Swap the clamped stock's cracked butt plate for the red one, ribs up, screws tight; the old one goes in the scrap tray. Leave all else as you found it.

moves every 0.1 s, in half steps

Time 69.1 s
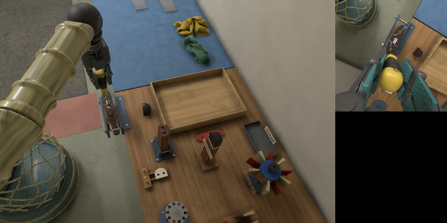C558 R452667385500600500593500538031e419602270

R501500502502604499500
R500502500500606500500
R500498500500608500500
R501498502500608500500e483462510
R501500502500606500500
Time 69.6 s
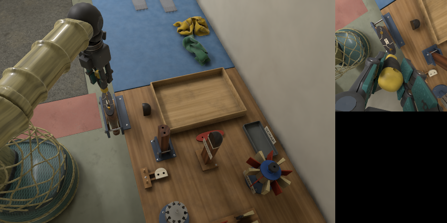C558 R452667386500600500587500451031e415592273

R500500500500606500500
R500498500499608498500
R499498503499608498500e480456518
R501500502499608498500
R502502499500610500500
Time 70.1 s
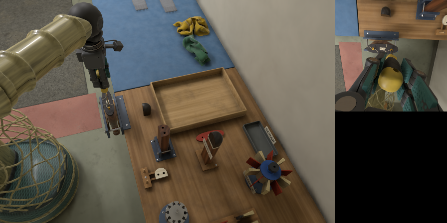C558 R452667386500600500504500400031e409580278

R500500500502612499500
R498498501501612497500
R498498501500612500500
R500498500500586500500
R500498500500542500500
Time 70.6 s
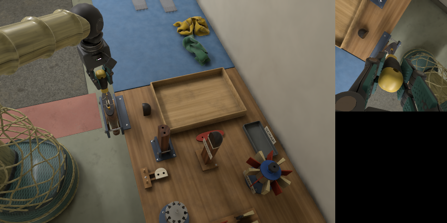C558 R452668386500600501416500446031e401566286

hold
hold
hold
R501502502
R500506500
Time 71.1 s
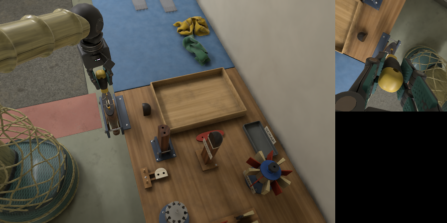C558 R452668386500600501411500455031e401566286

R500512500
R500514500500492500500
R498514501500454500500
R500514500498412501500
R500512500499390503500
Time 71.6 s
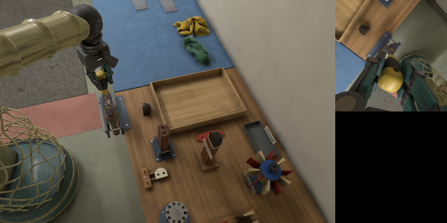C558 R452669386501600500424501435031e404570284

R499512498501386502500
R499510498500388500500e534564465
R499510498498390501500
R501510497498392501500
R499510498498392501500
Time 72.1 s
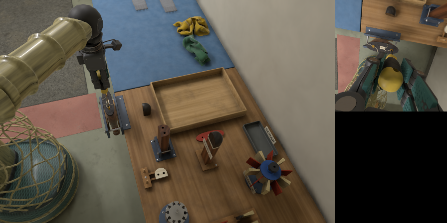C558 R452669386500600500518500402031e412585275

R499510498498390501500
R501510497498390501500
R502510499498392501500
R500510500498392501500
R500510500500392500500e521548488
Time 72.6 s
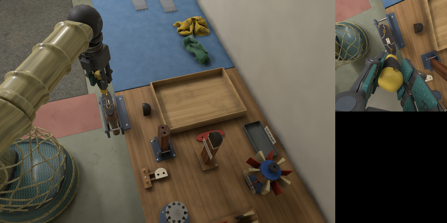C558 R452669386500600500593500463031e417596272

R500510500500392500500e518548487
R502508499500392500500e517546490
R500508500500392500500
R501508502500394500500
R501508502500396500500
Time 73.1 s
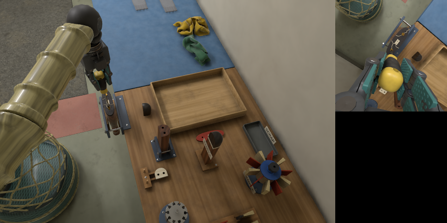C558 R451669385500600500581500559031e421606270

R501508502500396500500
R501508502502396499500e513540494
R501508502503396501500e513542494
R501508502503396501500e511542491
R499506503503396501500e510538493
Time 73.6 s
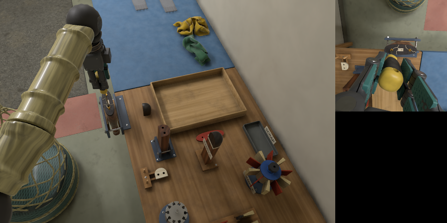C558 R451669385501600499488501599031e424615269

R499506503503396501500
R499506503501396502500
R501506502502396504500
R501506502502412504500e509536496
R499506503503452503500
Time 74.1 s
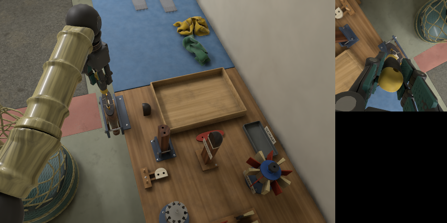C558 R452669385501600499413502550031e426621269

hold
hold
R498496501502508504500
R498488501502514504500
R498482501
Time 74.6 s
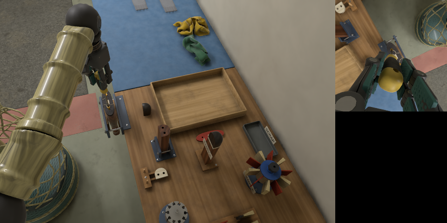C558 R452668385501600500413501549031e426621269

R499482503501510502500
R500492504500544500500
R499500507500580500500
R496500511502598499500
R494500511502600499500e495476509
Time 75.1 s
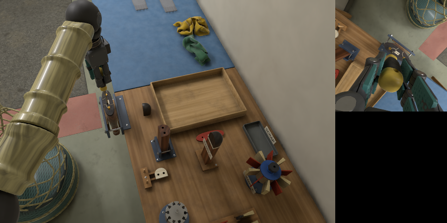C558 R451666387500600500449500586031e425616270

R495502513500600500500
R498500514500600500500
R498498514500602500500
R494498516502602499500
R496500515502600499500e493470514
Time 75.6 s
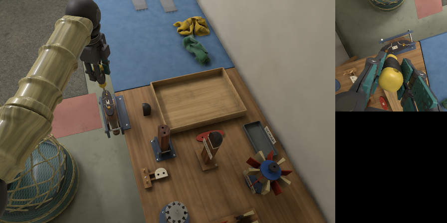C558 R450666390500600500532500595031e423607274

R496500515500600500500e495470518
R495498518500602500500
R495498518500602500500
R495498518502604499500
R497500517502606499500
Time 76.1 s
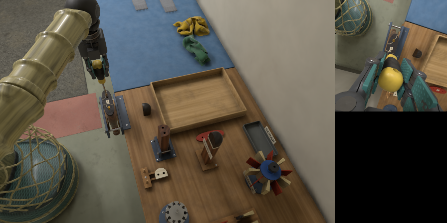C558 R449666395500600500598500518031e421596279

R495500518500606500500
R495498518500606500500
R495498518500604500500e482456528
R496498515499604498500e481458526
R498500514499606498500e478454530
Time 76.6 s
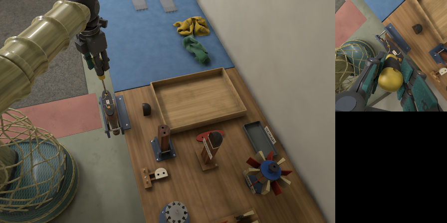C558 R448666400500600500569500427031e416584287

R495498513502606499500
R495498513502608499500
R496500511500610500500
R499508507500610500500
R500522504499610498500
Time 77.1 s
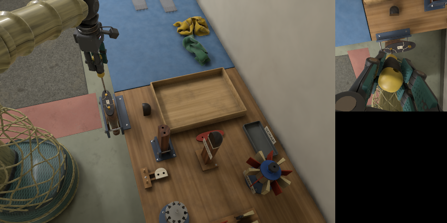C558 R447667403500600501483500401031e408570296

R499524503499612498500
R498512501500614500500
R497500499500588500500
R499496498500542500500
hold
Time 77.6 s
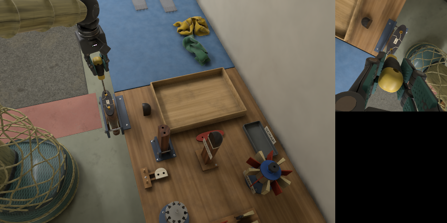C558 R447670403500600500412500453031e399559306

hold
R501500502500500500500
hold
R498500501
hold
